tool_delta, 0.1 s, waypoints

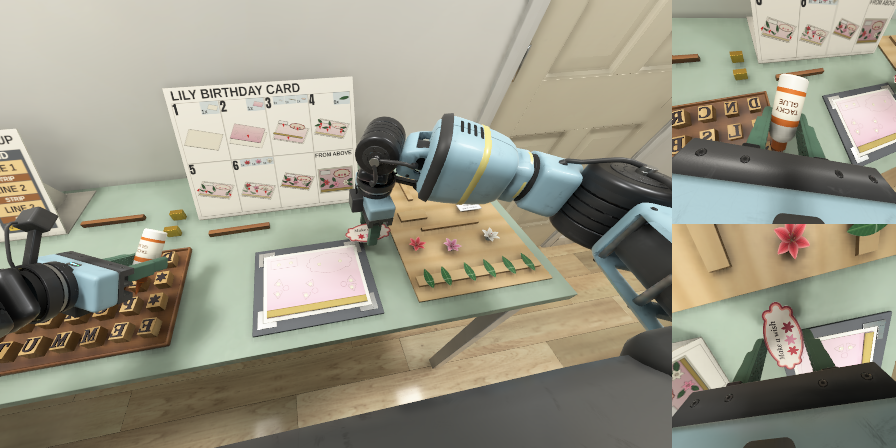R 72 429 356, 0 100 0, 18 0 -98, 51. L -322 369 235, 20 66 72, 97 0 -26, 33. Base. Head -10 49. Camera 478, 0 76 66, 100 0 0

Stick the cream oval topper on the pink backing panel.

R413539517499500500498 L500501500500499500491 B500501500 E501500
